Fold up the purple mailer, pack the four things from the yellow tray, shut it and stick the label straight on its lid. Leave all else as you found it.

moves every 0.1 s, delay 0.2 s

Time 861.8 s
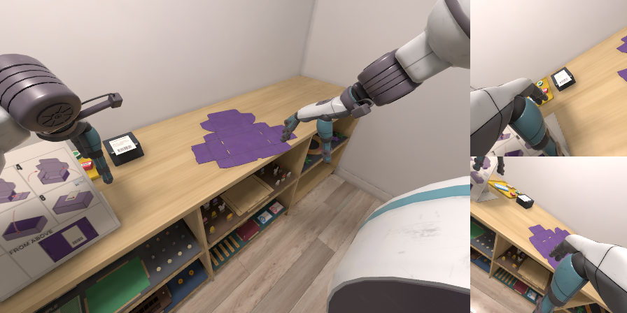C540 R553585368500600500431500573119t521486652i530630654m506630655e615445290 L410582344500600500569500427119t522514652i530370654m506370654e365553231 E457540

hold
R500498500 L500497500e501504500
R500492500e501493499 L500491500e505511503
R500485500e501486499 L500484500e509512504
R500479500501500500500e501480499 L501479500e510506504
R500474500e499475497 L500473500501500501500e511499504
R501471500500500501500e496472495 L500469500e511496504
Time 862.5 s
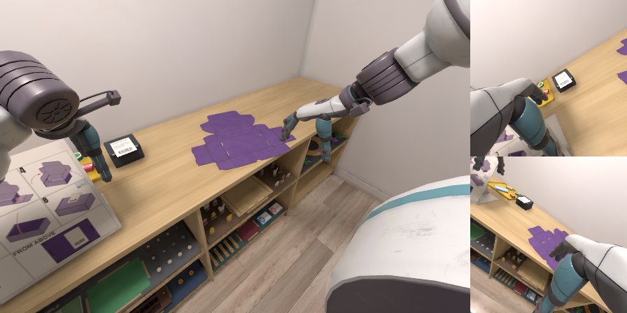C540 R552585368500600501431500573119t521486652i530630654m506630655e614446291 L409581345500600500569500427119t522514652i530370654m506370654e366561232 E457540

R500473500e498475497 L500473499e510493503
R499478500e503479501 L500478500e509489501
R500481500500500500500e505480503 L500480500e509487499
R500479500e505479502 L500478501e509485499
R500478500e505479501 L501478500500500501500e510485498
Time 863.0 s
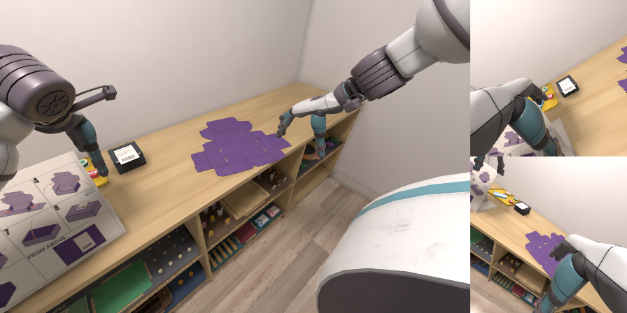C540 R549584372499600501432498573119t521486652i530630654m506630655e611445293 L406580348500600501569501427119t522514652i530370654m506370654e369570237 E457540

R500478500501500500500e505479502 L501478499e510486498
R501478500e504478502 L500477499e511486497
R501478500e505479503 L500478500e512485496
R500479500e506480504 L500480500e514486496
R500482500e506481505 L500483500e516488495
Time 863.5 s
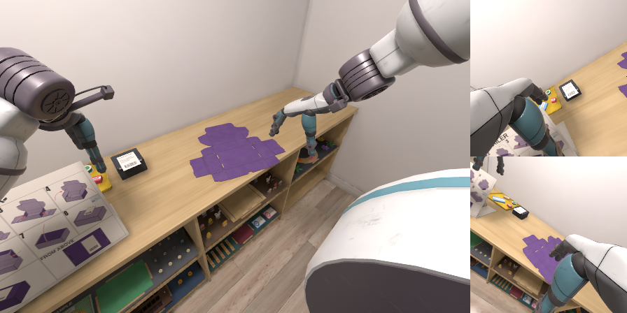C540 R544586377499600502432498573119t521486652i530630654m506630655e609448299 L401581353499600501568502427119t522514652i530370654m506370654e369576242 E457540

R500485500499500500500e505482508 L500488500e517492494
R500490500499500499500e508487511 L500494500500500499500e519494492
R500498500499500499500e504493511 L500503501499500499500e517505496
R500503500499500499500 L500507501499500499500e511510500
Le504510502
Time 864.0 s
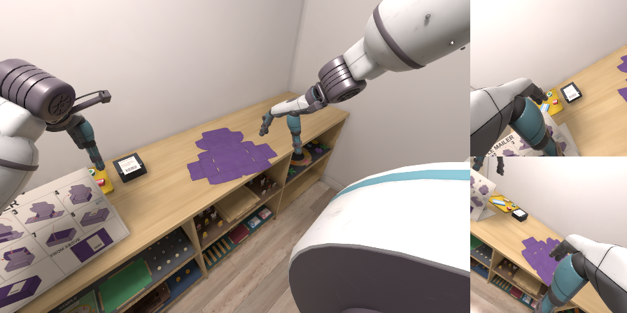C540 R536592386500600501432499573119t521486652i530630654m506630655e604453311 L393588361500600501568501427119t522514652i530370654m506370654e371585247 E457540

hold
hold
hold
Lt500502500i500497499m500499500
Lt500510496i500488494m500493496
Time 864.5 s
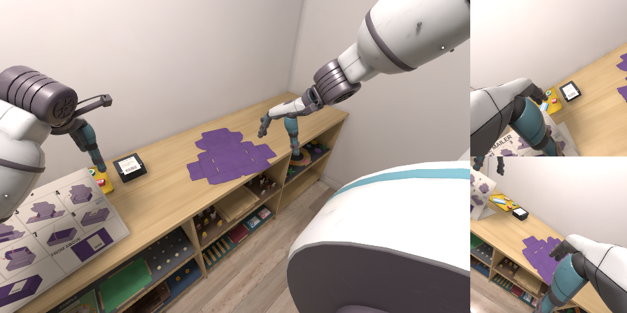C540 R537593385501600500432500573119t521486652i530630654m506630655e604453311 L394590361501600500568499427119t522514652i530370654m506370654e372587247 E457540

Lt499519490i500478486m500483489
Lt501524484i500475480m500479486
Lt503521483m500480485
Lt500513488i500491491m500490490
Lt496506494i500495495m500491491
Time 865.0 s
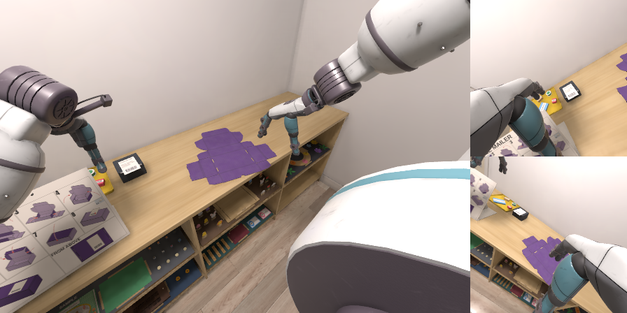C540 R537593385500600500432500573119t521486652i530630654m506630655e604453311 L394590361500600500568500427119t522536639i530347638m506351643e372587246 E457540

Lt498502497m500495495
hold
Rt500498500i500503499m500501500
Rt500490496i500512494m500507496
Rt499481490i500520488m500512492
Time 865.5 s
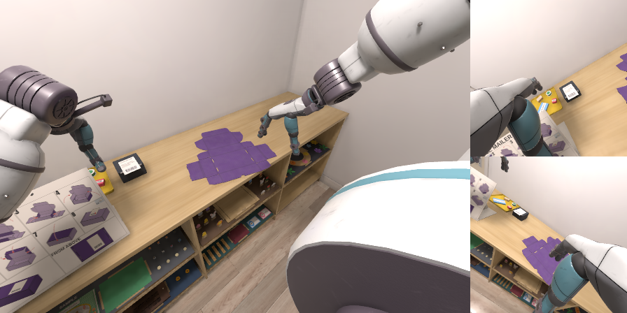C540 R537593385500600500432500573119t521486652i530630653m506630655e604453311 L394590361500600500568500427119t521545630i530340631m506340632e372587247 E457540

Rt500475484i500524482m500523484
Rt501479483i500519483m500522483
Rt503487488i500511489m500514488
Rt501495494i500506494m500508492
Rt499498497i500502497
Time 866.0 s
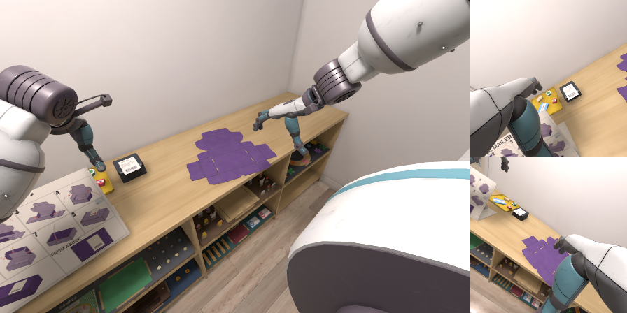C540 R536593385500600500432500573119t522459635i530656635m506655637e604453311 L394590361500600500568500427119t521545630i530340631m506340632e372587247 E457540

Ri500501498
B500499500
B500497500
B500494499
B500491499
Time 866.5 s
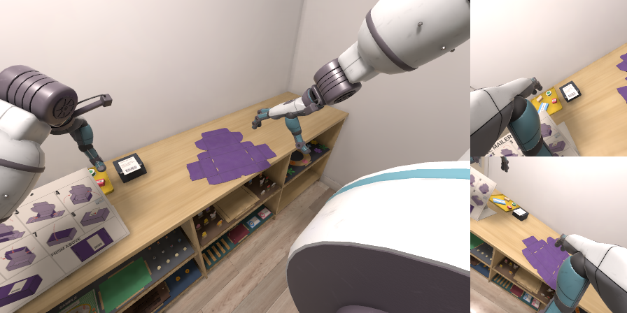C540 R537593385500600501432500573119t522455630i530660631m506660632e604453311 L394590361500600500568500427119t521545630i530340631m506340632e372587247 E457540

B500488499
B500486499
B500483498
L500500500 B500480498
B500477498
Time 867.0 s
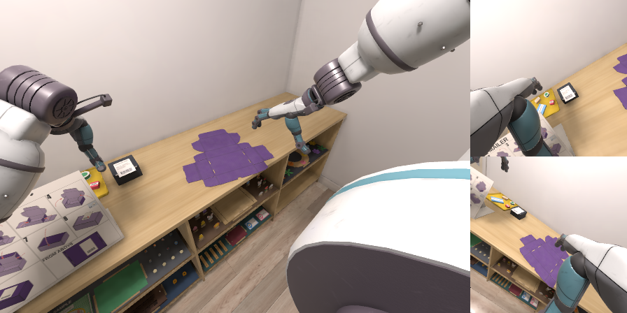C540 R537593385500600501432500573119t522455630i530660631m506660632e604453311 L394590361500600500568500427119t521545630i530340631m506340632e372587247 E457540

B499475498
B499473497
B500471497
B500469497
B500467497
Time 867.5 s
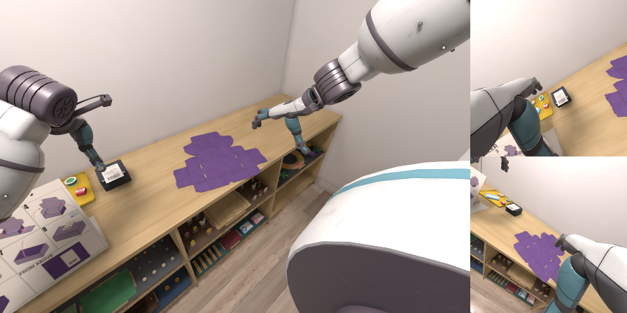C540 R537593385500600501432500573119t522455630i530660631m506660632e603453310 L394590361500600500568500427119t521545630i530340631m506340632e371587245 E457540

B499465497
B499463497
B500462497
B500462496
B500461496
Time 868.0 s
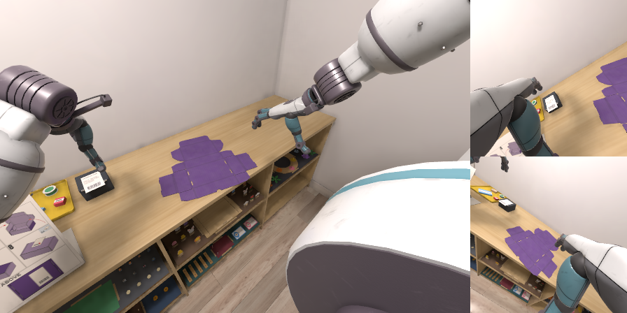C540 R537593385500600501432500573119t522455630i530660631m506660632e602453310 L394590361500600500568500427119t521545630i530340631m506340632e371587245 E457540

B499460496
B499459496
B499459496
B500459496
B500459496
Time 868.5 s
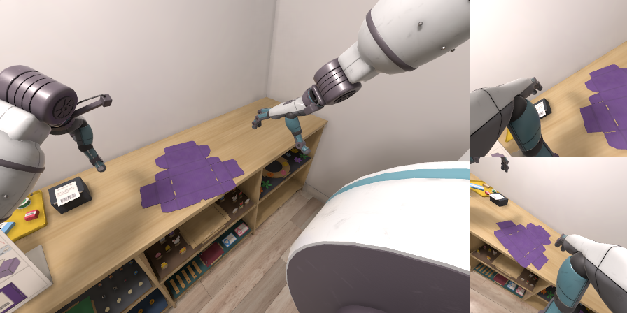C540 R537593385500600501432500573119t522455630i530660631m506660632e602453310 L394590361500600500568500427119t521545630i530340631m506340632e371587245 E457540

B500460497
B499460497
B499461496
B500462496
B500464497
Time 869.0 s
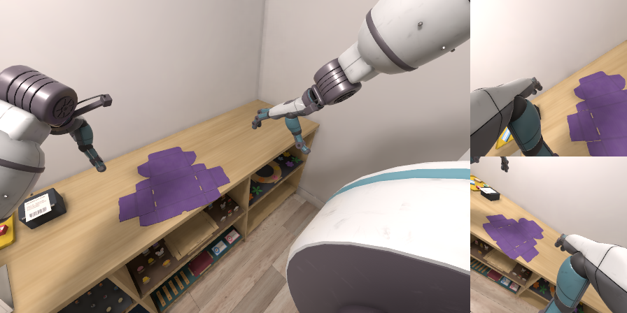C540 R537593385500600500432500573119t522455630i530660631m506660632e602453310 L394590361500600500568500427119t521545630i530340631m506340632e371587245 E457540

B500465497
B499466497
B499468497
B500470497
B500472497
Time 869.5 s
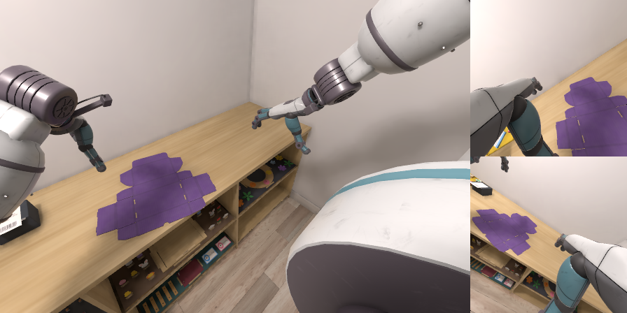C540 R537593385500600500432500573119t522455630i530660631m506660632e604453311 L394590361500600500568500427119t521545630i530340631m506340632e372587246 E457540

B500475497
B500477498
B500479498
B500482499
B500485499
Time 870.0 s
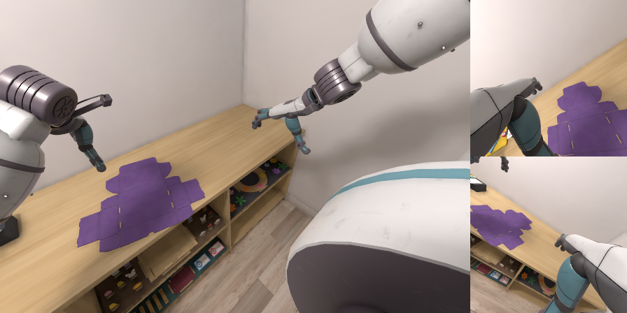C540 R536593385500600500432500573119t522455630i530660631m506660632e603453310 L394590361500600500568500427119t521545630i530340631m506340632e371587246 E457540

B499488499
B499490499
B500493499
hold
hold
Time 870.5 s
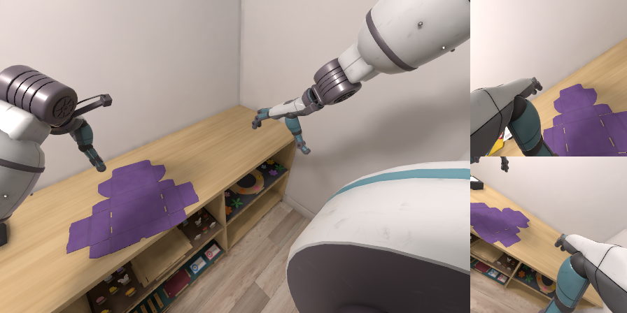C540 R536593385500600500432500573119t522455630i530660631m506660632e603453311 L394590361500600500568500427119t521545630i530340631m506340632e372587246 E457540

hold
hold
hold
hold
hold
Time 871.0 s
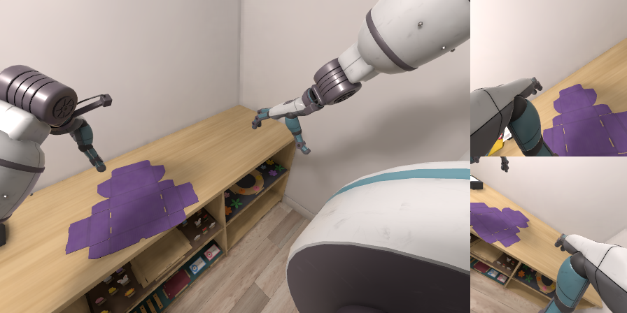C540 R537593385500600501432500573119t522455630i530660631m506660632e604453311 L394590361500600500568500427119t521545630i530340631m506340632e372587247 E457540

hold
hold
hold
E507501
E528505
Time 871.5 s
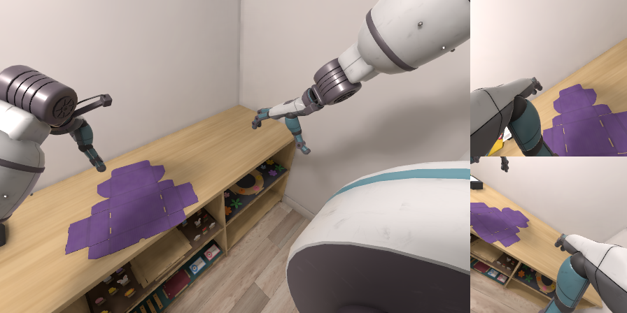C540 R537593385500600500432500573119t522455630i530660631m506660632e604453311 L394590361500600500568500427119t521545630i530340631m506340632e372587247 E457540

E561512
E594518
E618523
E624524
E613522
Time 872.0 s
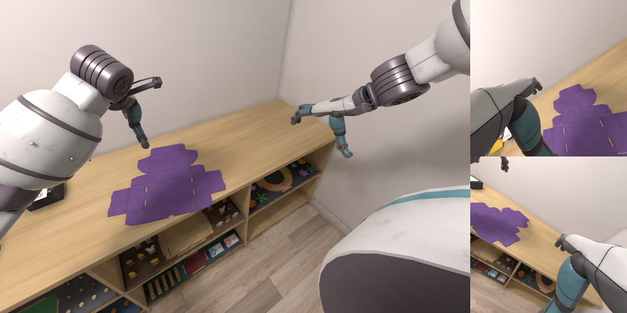C544 R584592366500600500459500591119t522455630i530660631m506660632e624451274 L441588389500600500541500409119t521545630i530340631m506340632e384586287 E475544

E585516
hold
hold
hold
hold
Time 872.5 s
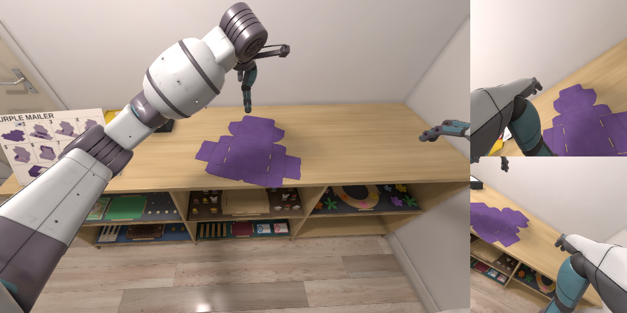C548 R632590320501600500499500600119t522455630i530660631m506660632e631450220 L511587400500600500501500400119t521545630i530340631m506340632e417585330 E499548

hold
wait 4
R501500502
R502501503501500500500
R503501505
R504501506502501501500
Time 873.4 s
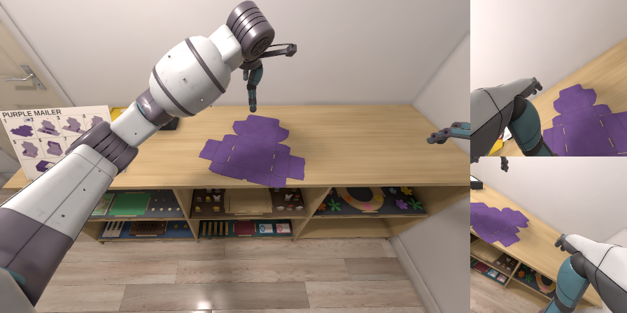C548 R634590319501600501501499600119t522455630i530660631m506660632e632450218 L513587400500600500499500400119t521545630i530340631m506340632e419585332 E500548

R505501507502501501500
R505502508502500501500
R506503510502500501500
R506503512503501501500
R507503513504501501500
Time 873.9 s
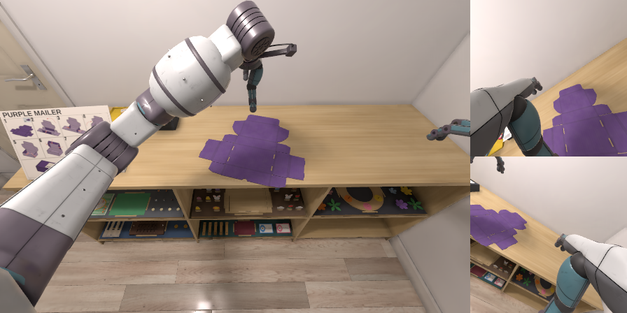C548 R635591323499600503501497600119t522455630i530660631m506660632e635454218 L513587400500600500499500400119t521545630i530340631m506340632e419585332 E500548

R508503514504501501500
R508504514504501501500
R509504516504501501500
R509505518504502502500
R509506519504502502500
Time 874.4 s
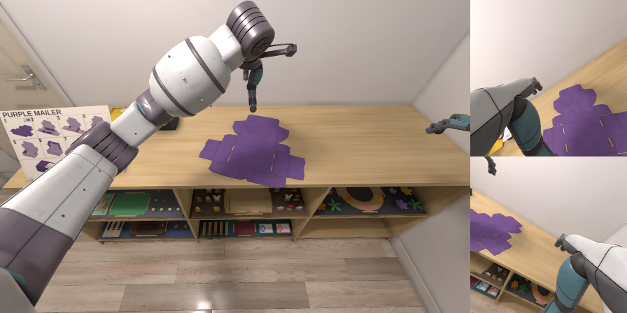C548 R639593330497599510503490599119t522455630i530660631m506660632e643462217 L513587400500600500499500400119t521545630i530340631m506340632e419585332 E500548

R509506520505502502500
R510506521505502502500
R510507522505502502500
R510508523505502502500
R509508524506503503500
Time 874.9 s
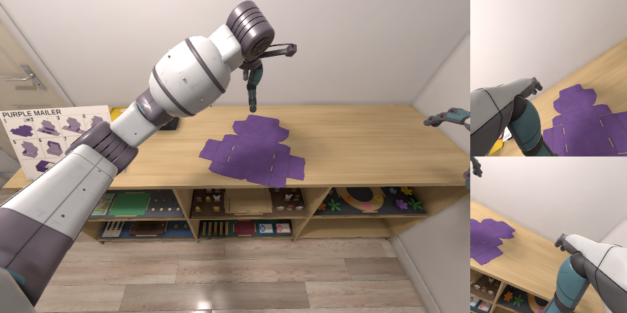C548 R644596341493598517507483598119t522455630i530660631m506660632e653475217 L513587400500600500499500400119t521545630i530340631m506340632e419585332 E500548

R509509525506503503500
R509510526505503503500
R508511527505503503500
R507512527505503503500e518549502
R506512528505503503500e516550505
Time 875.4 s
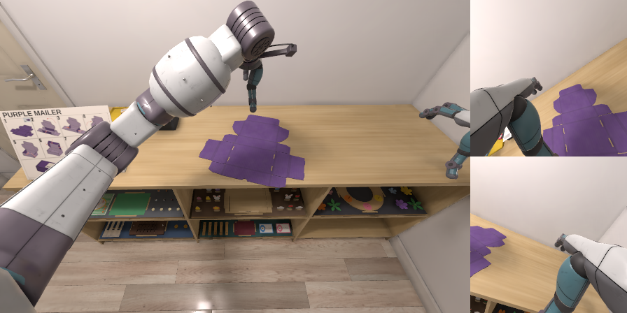C548 R649601355489596526513475596119t521455630i530660631m506660632e663494219 L513587400500600500499500400119t521545630i530340631m506340632e418585332 E500548

R505512529505504504500e513548509
R504514530505504504500e511548511
R502514531505504504500e509549512
R501515531505504504500e507549514
R500517532504504504500e505550515
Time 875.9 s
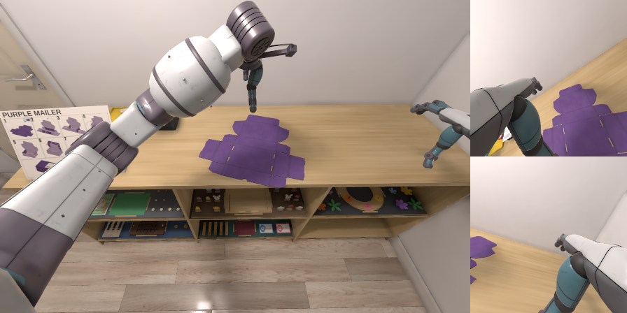C548 R651608371483592536522468592119t521455630i530660631m506660632e671522224 L513586399500600500499500400119t521545630i530340631m506340632e419584332 E500548

R498515533504504504500e502549517
R495518532503503505500
R494518533503503505500
R492518533503504505500
R489519533503504505500e493542523
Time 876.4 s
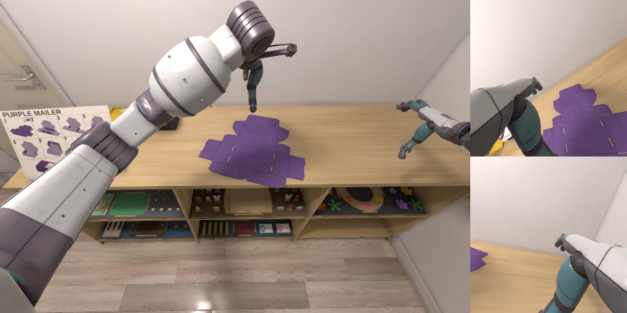C548 R650616387478588541529466589119t521455630i530660631m506660632e672543232 L513587400500600500499500400119t521545630i530340631m506340632e419585332 E500548

R487518533502504505500e490542526
R485517534502503505500e488541526
R483519532502503505500
R480520532501503505500
R478519532501503505500
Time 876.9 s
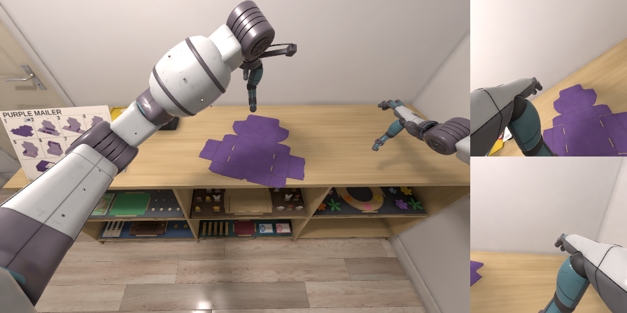C548 R641627406471584546539466586119t521455630i530660631m506660632e666570248 L513587400500600500499500400119t521545630i530340631m506340632e419585332 E500548

R475517531501502505500
R473518530500502505500
R472516530500502505500
R470516529499502505500
R468515527499501505500e474530526
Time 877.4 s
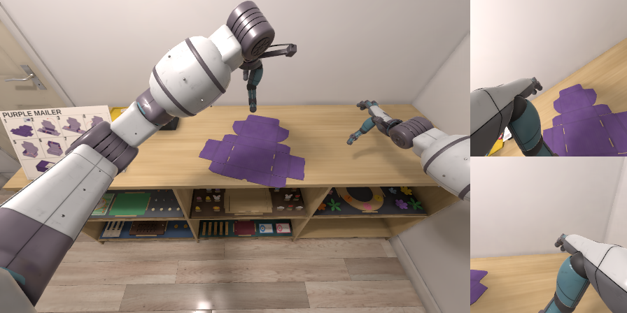C548 R628636423464581547545471584119t521455630i530660631m506660632e656587263 L513587400500600500499500400119t521545630i530340631m506340632e419585332 E500548

R467515526499501505500
R466514525499501504500
R465510525499501504500
R464511523499500504500
R464511521499500504500
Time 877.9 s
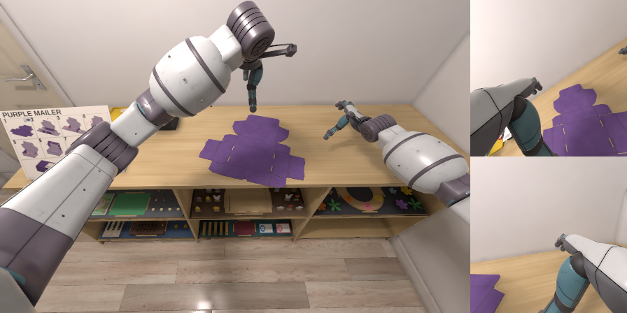C548 R612643435459579546548476584119t521455630i530660631m506660632e644598274 L513587400500600500499500400119t521545630i530340631m506340632e419585332 E500548

R464509520499500504500e472518521
R464507519499500504500e472517520
R465507517498500503500e473514519
R466506516498500503500
R467505514499499503500
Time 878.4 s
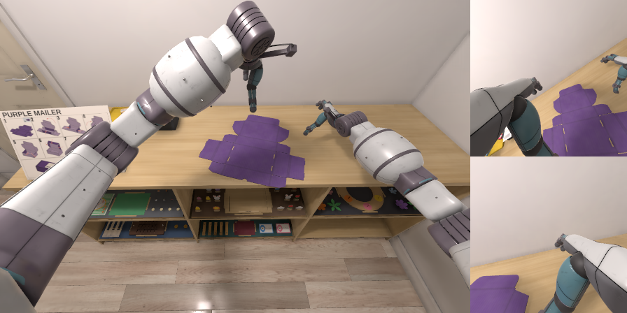C548 R592648446452576543549483585119t521455630i530660631m506660632e630607286 L513587400500600500499500400119t521545630i530340631m506340632e419585332 E500548

R468504513499499503500
R470504511499499502500
R471503510499499502500
R474503509498500502500
R476502508499500502500e481506510
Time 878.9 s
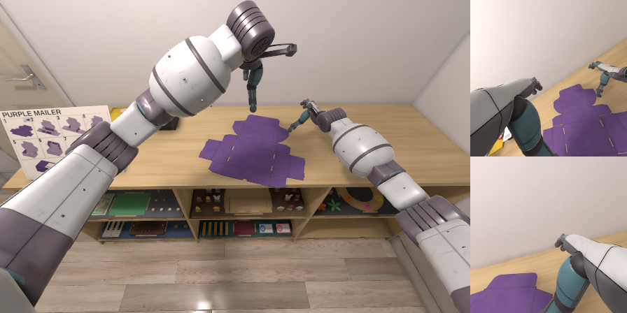C548 R575650453448575540549487586119t521455630i530660631m506660632e618611295 L513587400500600500499500400119t521545630i530340631m506340632e419585332 E500548

R478501507499499502500e482505508
R482502505
R484500505499499501500
R487502503
R490501503
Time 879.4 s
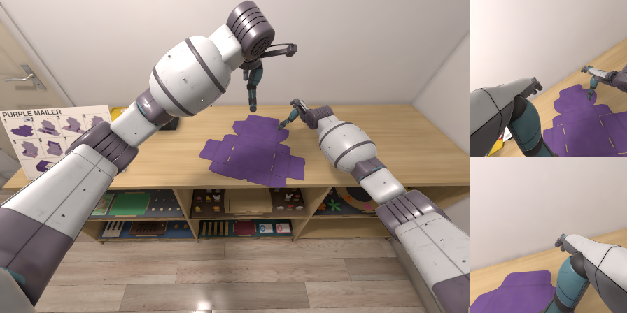C548 R562652457444574538548491587119t521455630i530660631m506660632e608613301 L513587400500600500499500400119t521545630i530340631m506340632e419585332 E500548

R493501502
R496500501
hold
hold
L501511502501508501500
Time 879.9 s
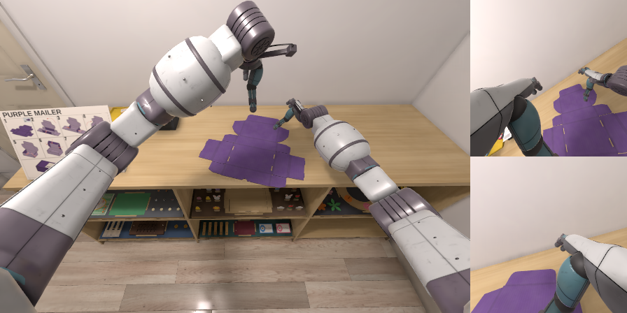C548 R559652458444574537548492588119t521455630i530660631m506660632e606613302 L513587400500600500499500400119t521545630i530340631m506340632e419585332 E500548

L501525505503518502500
L501543508504529503500
L501554509505539503500
L501562511506544503500
L501564511507546503500e471510484
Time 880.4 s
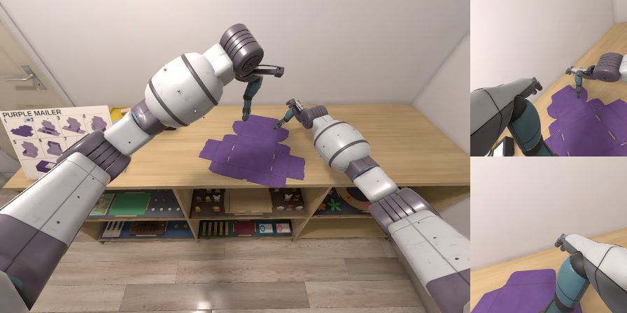C548 R559652458444574537548492588119t521455630i530660631m506660632e606613302 L514603403496600505461504408119t521545630i530340630m506340632e410591326 E500548

L502560511507543503500e477502490
L501555510506539502500e488502494
L501552509505537502500e500506496
L501549509504536502500
L501548509504534502500
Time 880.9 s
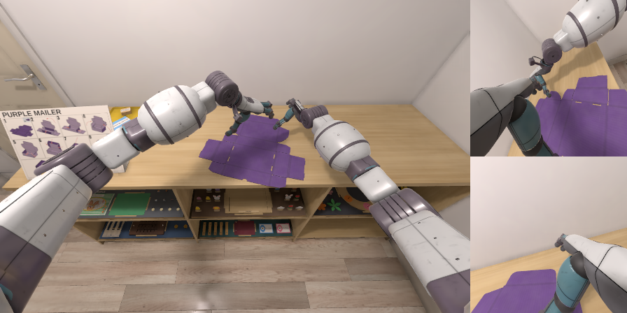C548 R559652457444574537548492587119t521455630i530660631m506660632e606613302 L515633408498598519408506461119t521545630i530340630m506340632e402594322 E500548

L501548509504533502500
L501550508504532502500
L502546507504528502500
L501539504503518502500
L500531502502510502500
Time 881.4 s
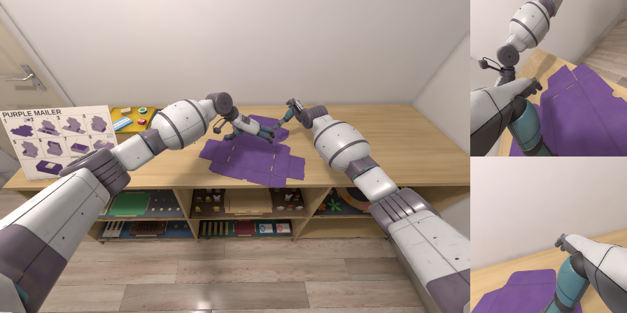C548 R559652458444574537548492587119t521455630i530660631m506660632e606613302 L516658413508597525402503519119t521545630i530340630m506340632e415599323 E500548

L499527501501504501500
L500525501
L500524500500500500500e506506498
L501518500
L499509500
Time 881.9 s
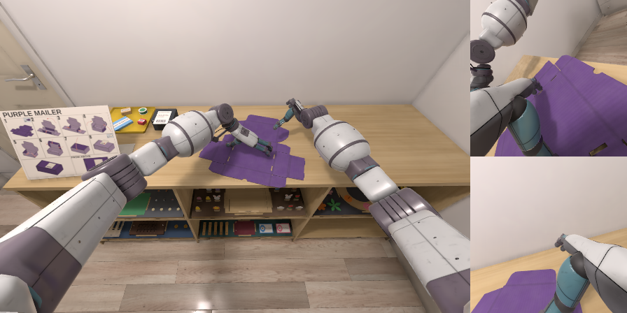C548 R559652458444574537548492588119t521455630i530660631m506660632e606613302 L516673414509596525404502528119t521545630i530340630m506340632e422604323 E500548

hold
hold
L500500500
L500503500
L500509500
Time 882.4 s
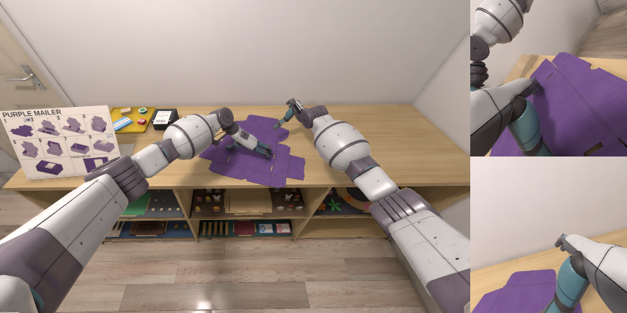C548 R559652458444574537548492588119t521455630i530660631m506660632e606613303 L516675414509596526404501528119t521545630i530340630m506340632e422604323 E500548

L500513500
L500511500
L500511500
Li501502502
Lt502499501
